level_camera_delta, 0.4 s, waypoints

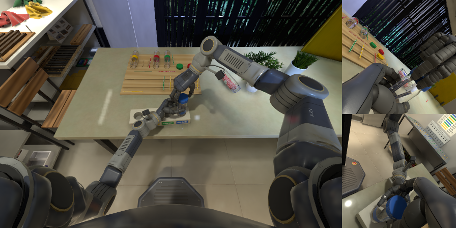R 57 486 401, 0 100 0, -88 0 -47, 59, tips 15 10 124, 24 84 126, 6 84 125, -10 40 66, -21 39 60. L 55 549 405, 100 1 7, 7 3 -100, 40, tips 16 -18 124, 21 -73 125, 5 -73 125, -12 -74 121, -28 -88 110. Base. Head 0 57. Camera 669, 0 84 54, 100 0 0

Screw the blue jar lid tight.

R499499501500467500501t500500500i500500500m500500500r500501500l500500500 L499502500500500500485t498463488i499521494m499510497r500506499l500499500 E500499
